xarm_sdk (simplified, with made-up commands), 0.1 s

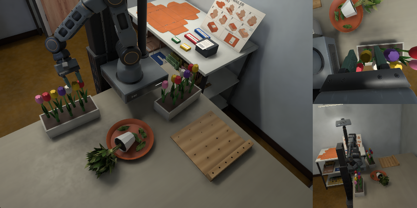R 76 -312 288, 56 2 -83, 2 -100 0, 46. Base. Camera 895 -476 1058, -49 41 -77, 59 81 5
arm.set_servo_cartesian([76.1, -312.0, 288.0, -179.7, -34.1, 1.1])
arm.set_gripper_position(419)
base.move(0.0, 0.0, 0.0)

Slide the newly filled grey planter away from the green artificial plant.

arm.set_servo_cartesian([76.1, -312.0, 322.7, -179.6, -34.2, 1.1])
